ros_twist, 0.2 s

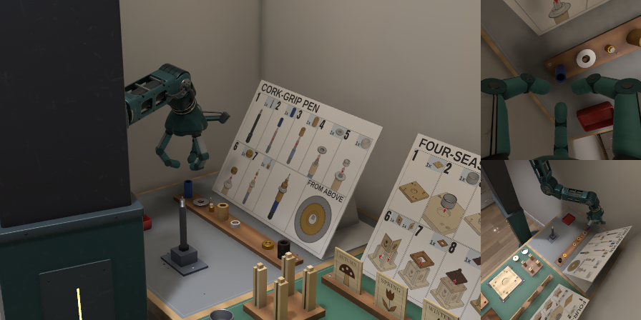R 329 -371 888, -1 1 -100, -73 68 1, 32, tips 0 -25 136, 21 12 137, -21 12 136. Base. Camera -1234 183 1584, 85 -37 -38, -40 -91 0

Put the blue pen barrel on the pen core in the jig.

twist: {linear: {x: 0.001, y: 0.000, z: -0.102}, angular: {x: 0.01, y: -0.02, z: -0.04}}
gripper: {position: 0.032}
thumb: {thumb_x: 0.000, thumb_y: 0.000, thumb_z: 0.000}
index: {index_x: 0.000, index_y: 0.000, index_z: 0.000}
middle: {middle_x: 0.000, middle_y: 0.000, middle_z: 0.000}
cmd_vel: {linear: {x: 0.000, y: 0.000}, angular: {z: 0.00}}
